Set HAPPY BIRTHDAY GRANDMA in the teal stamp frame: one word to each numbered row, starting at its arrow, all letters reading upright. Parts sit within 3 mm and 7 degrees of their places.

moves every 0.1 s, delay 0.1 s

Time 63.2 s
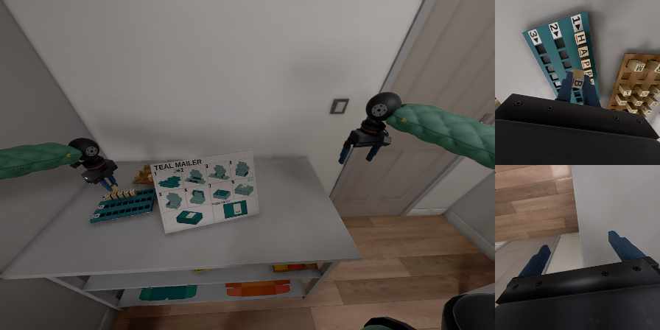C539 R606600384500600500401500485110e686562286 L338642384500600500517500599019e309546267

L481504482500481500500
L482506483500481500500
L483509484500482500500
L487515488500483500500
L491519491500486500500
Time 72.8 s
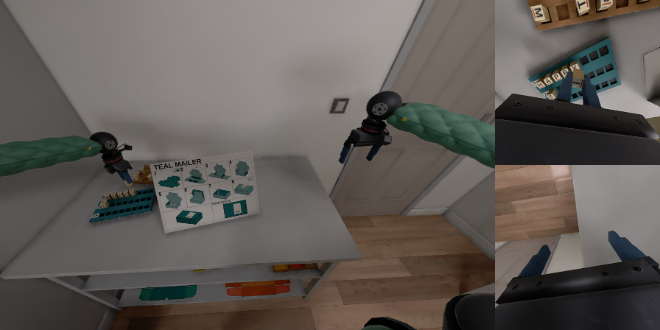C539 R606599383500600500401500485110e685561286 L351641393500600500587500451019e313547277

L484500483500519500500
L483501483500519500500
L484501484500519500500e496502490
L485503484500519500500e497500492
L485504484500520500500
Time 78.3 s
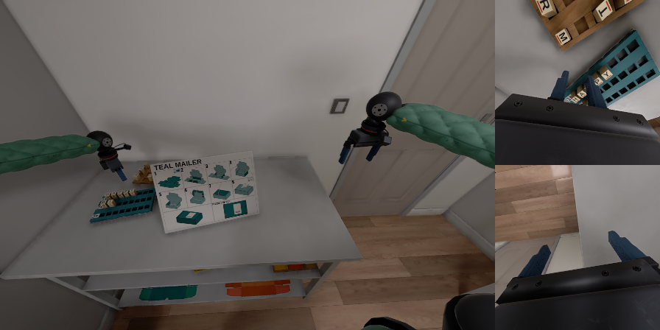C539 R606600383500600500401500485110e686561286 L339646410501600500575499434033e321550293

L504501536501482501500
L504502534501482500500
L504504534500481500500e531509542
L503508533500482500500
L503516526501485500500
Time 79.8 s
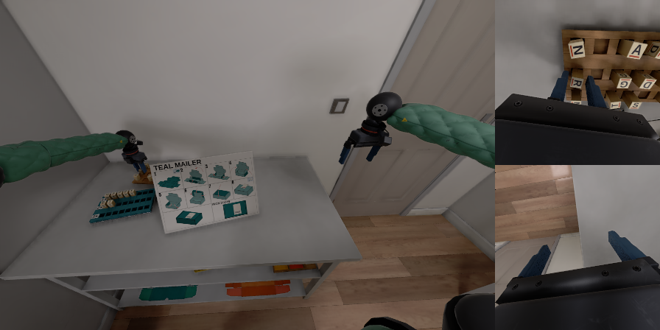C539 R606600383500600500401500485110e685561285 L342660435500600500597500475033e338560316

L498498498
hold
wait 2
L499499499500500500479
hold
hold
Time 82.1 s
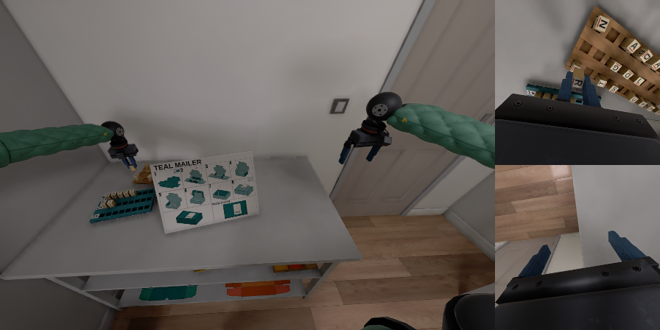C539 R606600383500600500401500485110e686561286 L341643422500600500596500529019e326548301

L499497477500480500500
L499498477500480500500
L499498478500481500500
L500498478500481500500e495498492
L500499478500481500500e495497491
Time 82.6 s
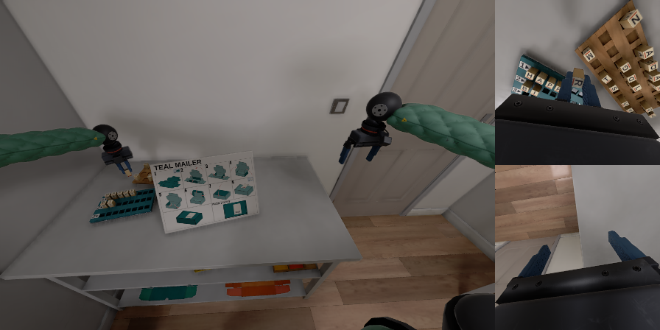C539 R606600383500600500401500485110e686561286 L341642411500600500579500562019e320545291

L499499478500481499500e495497491
L499498478500481499500e495501492
L499499478499481500500e495502490
L499499478499481500500e495502490
L499499479500482500500e495500489
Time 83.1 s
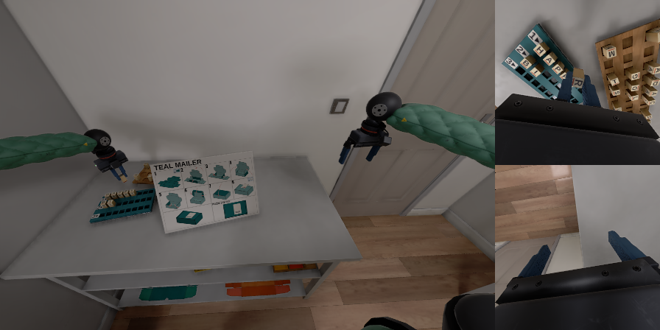C539 R606600383500600500401500485110e686561286 L341642400500600500552500585019e316544282

L500500478500481500500
L500501477500481500500
L499501478500481500500
L499503479500481500500
L500504479500481500500
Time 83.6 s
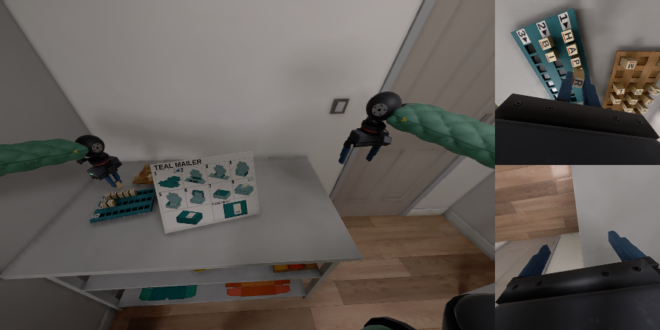C539 R606600384500600500401500485110e686561286 L341643389500600500519500598019e311544272

L500505479500481500500
L500507479500481499500e497502492
L500511482500481499500
L499516487500483500500
L500518492500487500500
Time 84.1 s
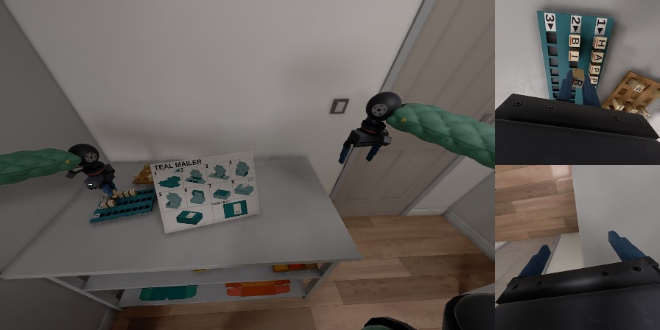C539 R606600384500600500401500485110e686561287 L341648379500600500484500599019e309546266

L500516497500494500500
L500510499
hold
hold
hold
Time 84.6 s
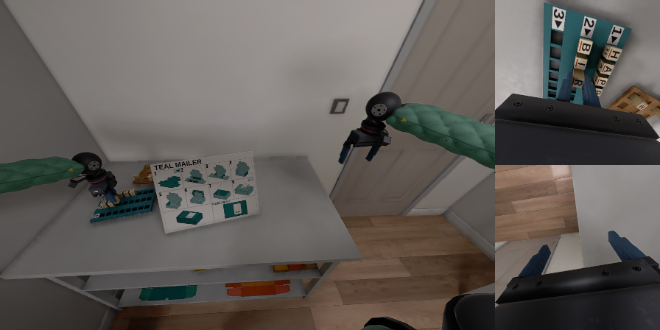C539 R606600384500600500401500485110e686561286 L341654378500600500475500597019e309548266

L500499499
hold
L501500500
L502499500
hold
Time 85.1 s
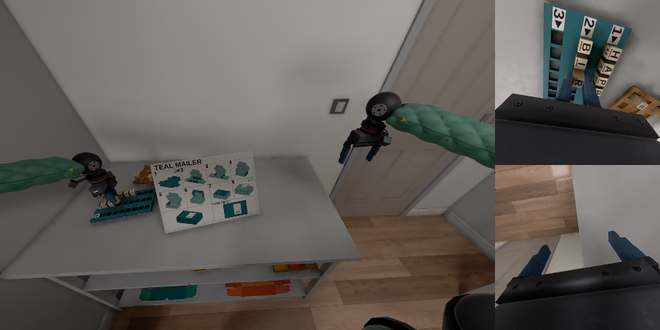C539 R606600384500600500401500485110e686561287 L341654378500600500476500597019e309548267

hold
hold
L499503499
L499506498
L500508498
L500507499
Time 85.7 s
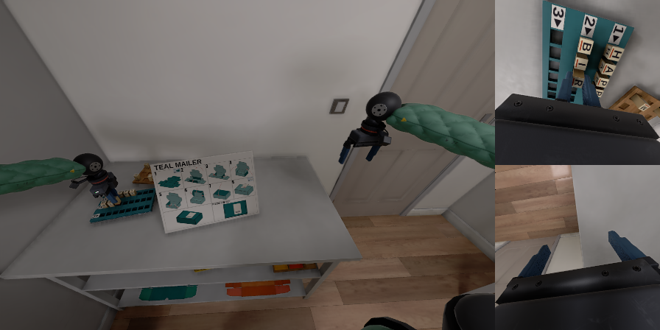C539 R606600384500600500401500485110e686561287 L341656378500600500476500597019e309549267

L500507500
L499506499
L499504499
hold
L500499499
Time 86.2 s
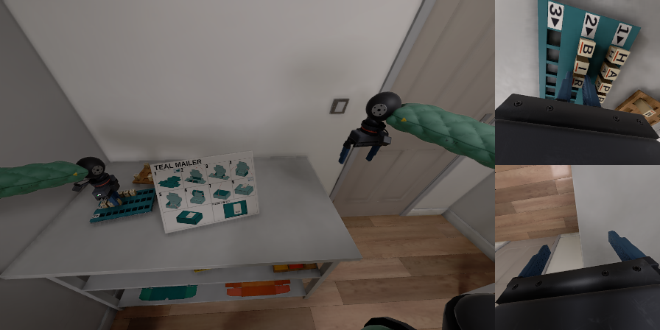C539 R606600384500600500401500485110e686561287 L341660378500600500476500597019e310550268

hold
L500499499500499500510
L500499499500499500509
hold
hold
L500497499
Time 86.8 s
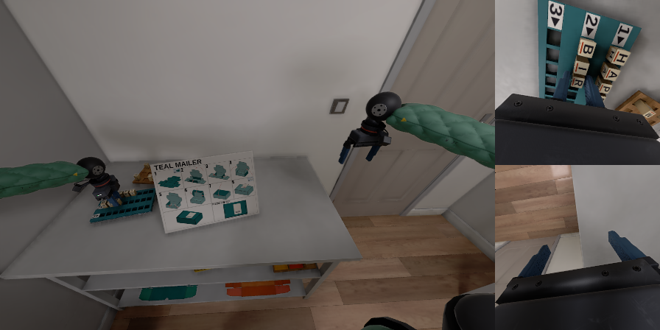C539 R606600384500600500401500485110e686561287 L341660378500600500475500597028e310550268

L500491499e502495505
L500483499500501500500
L502477503500504500500
L504475508500508500500
L506480512500514500500
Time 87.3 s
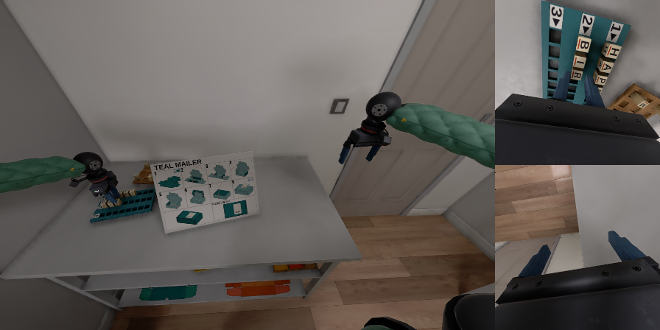C539 R606600384500600500401500485110e686561287 L342651380500600500481500598028e310547268

L507487514500518500500
L508491516500519500500
L508493516500519500500e509497523
L508494516500519500500e510496524
L508495516500519500500
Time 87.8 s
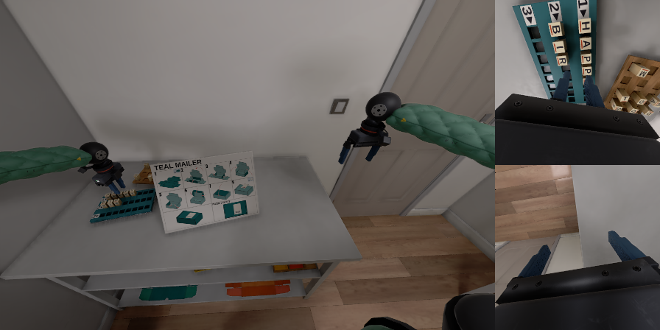C539 R606600384500600500401500485110e686561286 L346647389500600500515500599028e313545275

L508496516500519500500
L508496516501519500500
L508497516501519500500
L508498516500519500500
L508499516500519500500
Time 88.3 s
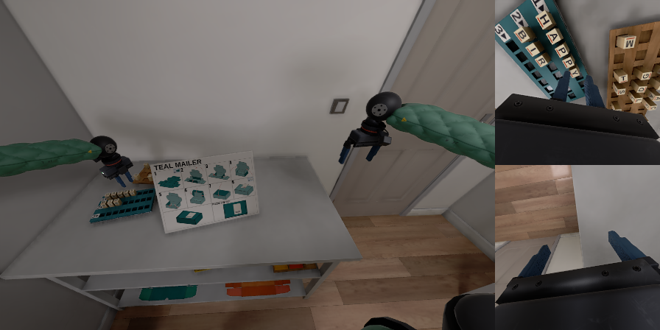C539 R606600383500600500401500485110e686561286 L350646398500600500548500588028e317545284

L507499516500519500500
L508499517500519500500e513501523
L508499517501519500500e514500525
L508499516501519500500e514503525
L507500515500518500500
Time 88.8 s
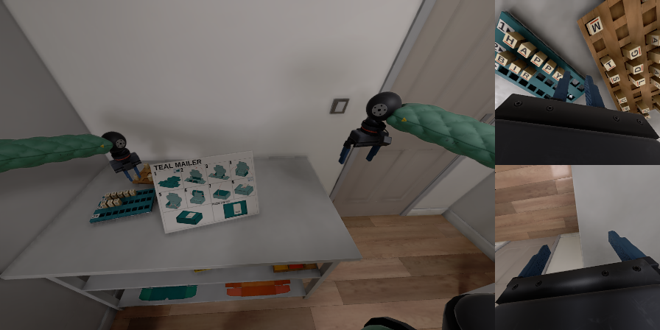C539 R606600383500600500401500485110e685561286 L355646407500600500576500565028e321545293

L508501516500519500500
L507502516500519500500
L507503516500519500500
L507504515501518500500
L508505515501518500500
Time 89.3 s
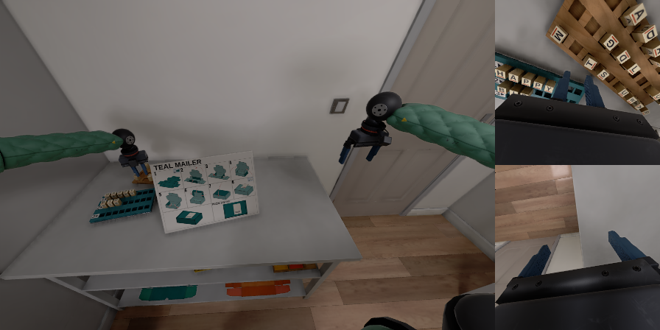C539 R606600383500600500401500485110e685561286 L359648416500600500594500535028e327548302

L507509514500518500500
L504517511500513500500
L503524506501508500500
L501523501
L500515500e509508511
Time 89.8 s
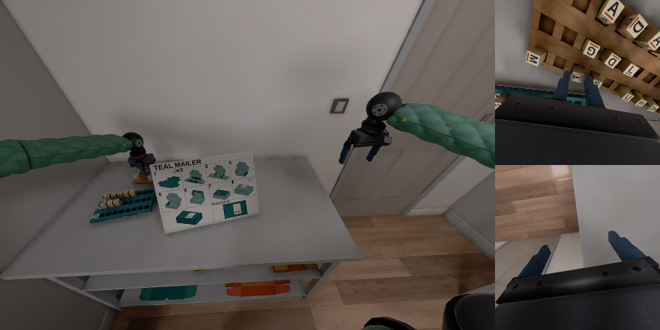C539 R606600383500600500401500485110e685561286 L361658421500600500599500515028e331553307

L499507499500500500500e508505509
hold
hold
hold
hold
hold
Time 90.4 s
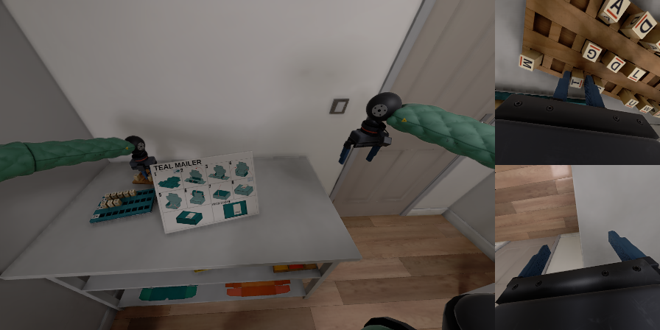C539 R606600383500600500401500485110e685561286 L361660422500600500599500515028e332554309

L499498499
L498498498
hold
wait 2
L500499499500500500484
hold
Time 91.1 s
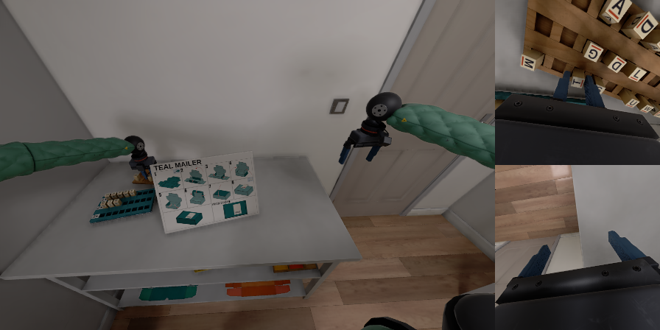C539 R606600383500600500401500485110e685561286 L361660421500600500599500515028e332554308

hold
hold
L499495499
L499487499500500500490
L499478499500502500500
L499472498500506500500
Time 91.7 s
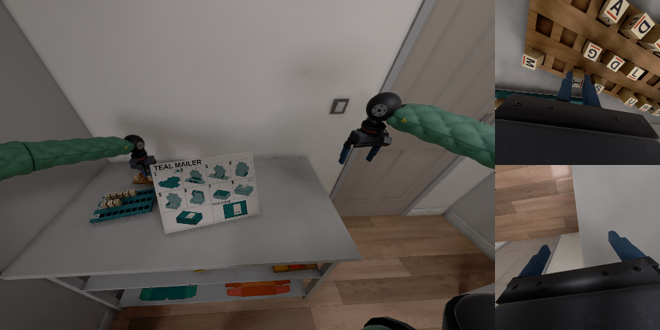C539 R606600383500600500401500485110e685561285 L361657421500600500599500514019e331552307

L498471494500512500500
L496477489500516500500
L494483484500518500500
L493487481500519499500
L493490479500519499500e492497488
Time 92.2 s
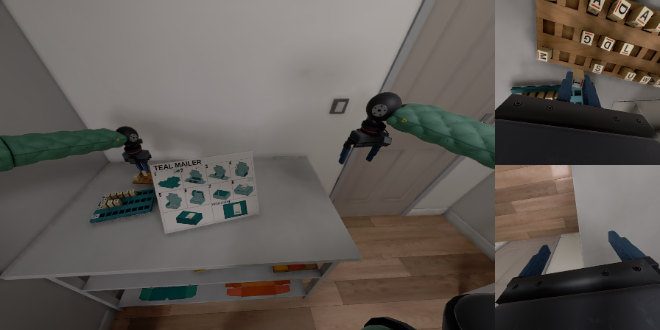C539 R606600383500600500401500485110e685561286 L359645417500600500599500488019e325547300

L493493478500519500500e493496489
L492494477500519500500
L492495477499519500500
L492497477499518500500
L493498477500518500500
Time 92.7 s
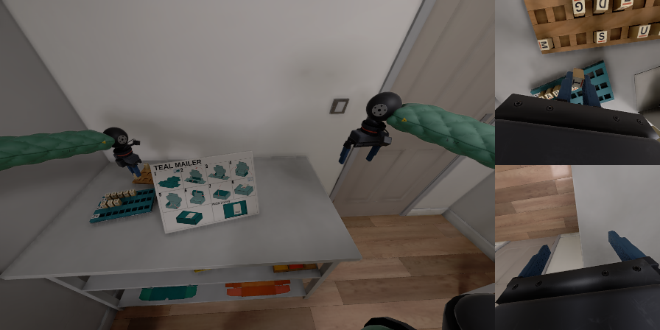C539 R606600383500600500401500485110e685561286 L356642406500600500589500455019e319545290

L492499477500519500500
L492499477500519500500
L493500477500519500500
L493501477500519500500
L493502477499518500500
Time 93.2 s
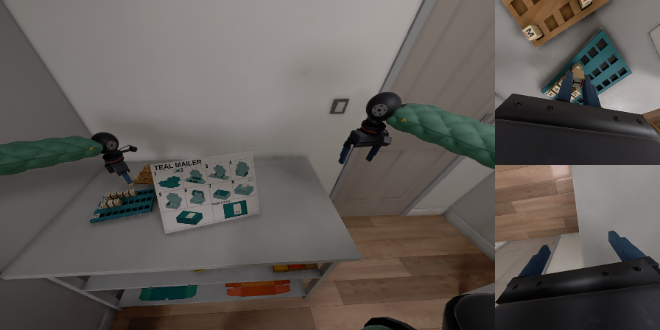C539 R606600383500600500401500485110e686561286 L352642394500600500568500427019e314547278

L492504477499518499500e495500488
L492506478500519499500
L493507479500519500500
L495512482500517500500
L496517486500516500500
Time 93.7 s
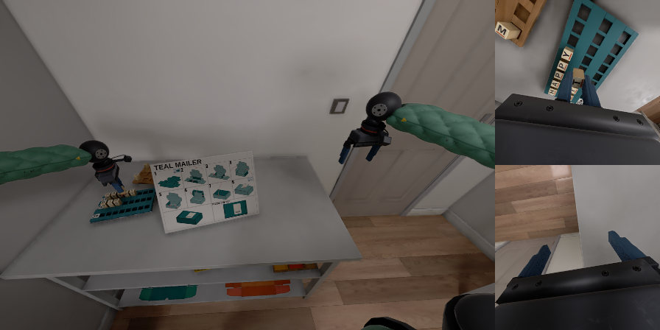C539 R606600384500600500401500485110e686561286 L349646383500600500539500408019e310548269

L497519491500513500500
L499516496
L500511499
hold
hold
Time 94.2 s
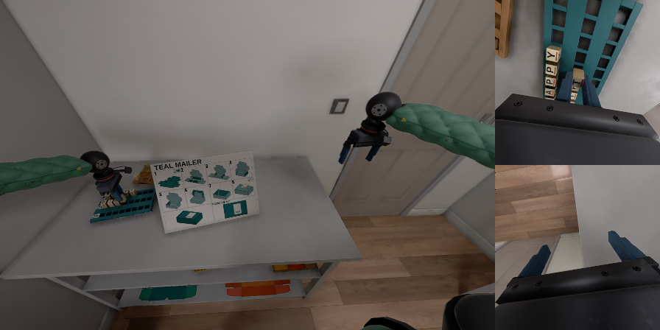C539 R606600384500600500401500485110e686561286 L348654380500600500525500403019e310550269

hold
hold
hold
hold
hold
L501503499
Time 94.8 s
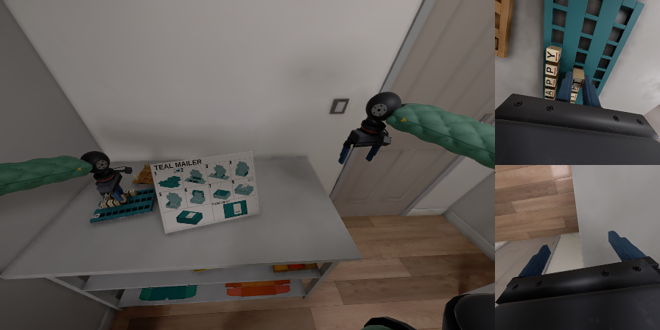C539 R606600384500600500401500485110e685561286 L348654380500600500525500403019e310550269

L501506499
L500508499
L500508499
L500508499
L500506499
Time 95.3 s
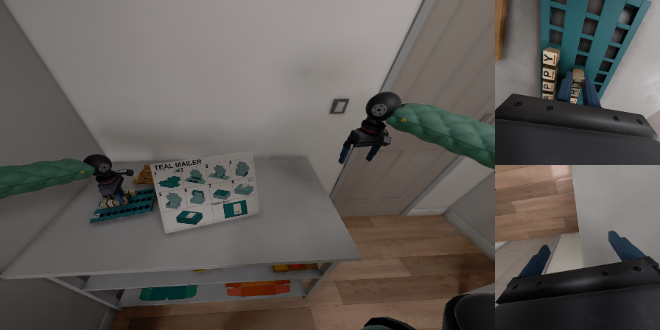C539 R606600384500600500401500485110e686561286 L348659380500600500525500403019e310552270

L500503499
hold
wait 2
L500499499500501500510
L500499499500501500509
L500499499500500500500
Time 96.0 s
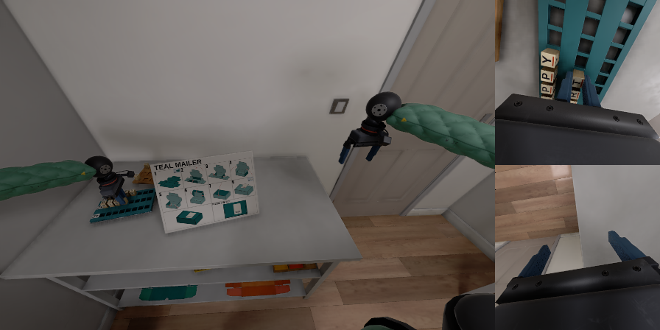C539 R606600384500600500401500485110e685561286 L348660380500600500524500403029e310552271

hold
L500495499
L500487499e502494504
L503479502500498500500
L508472508500495500500
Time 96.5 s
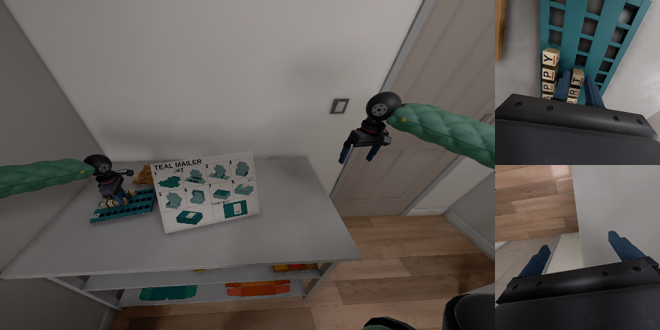C539 R606599384500600500401500485110e686561286 L348655380500600500526500403028e310550270

L516473515500490500500
L523479522500485500500
L527488526500482500500
L528493527500481500500e518495539
L528495528500481500500e520498541
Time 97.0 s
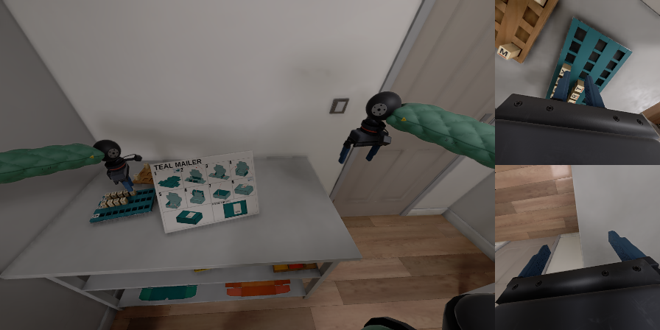C539 R606599384500600500401500485110e685561287 L360646392500600499551499414028e316547282

L527496527501482500500e520499538
L529498527501481500500
L528499527500481500500
L528499528500482500500
L528499528501481500500
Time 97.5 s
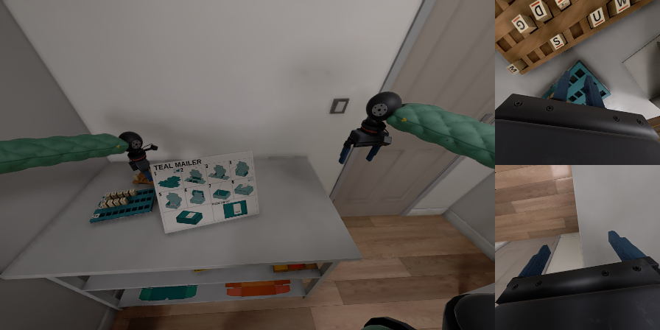C539 R606600383500600500401500485110e685561286 L375646408500600499577499437028e325546300

L528498527501481500500
L528498527500481500500
L528498528500481500500
L527499527501482500500e531502535
L528499528501482500500e533503535
